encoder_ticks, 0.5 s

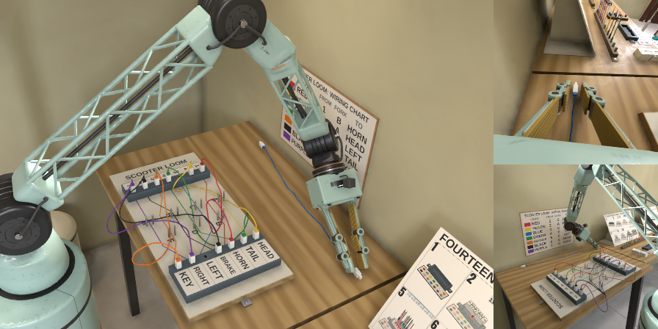R joints 43 48 103 -65 55 143, 420 -716 32, -53 -52 -67, -70 71 0, 27. Torso joints 17. Camera -566 -784 1029, 75 30 -59, 39 -92 4
2543,2595,3214,1310,2675,3678,27,17

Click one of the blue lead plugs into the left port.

2542,2597,3216,1307,2673,3682,0,17
